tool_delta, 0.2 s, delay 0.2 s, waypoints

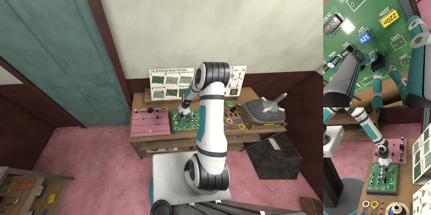R 192 844 545, 0 100 0, -7 0 100, 11, tips 0 -14 146, 89 -29 145, 6 11 145, -7 12 146, -89 -29 145. Base. Camera 909, 0 79 61, 100 0 0

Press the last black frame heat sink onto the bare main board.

R499499506500500504489t500524483i501500500m497483490r506477486l500500500 B500500500
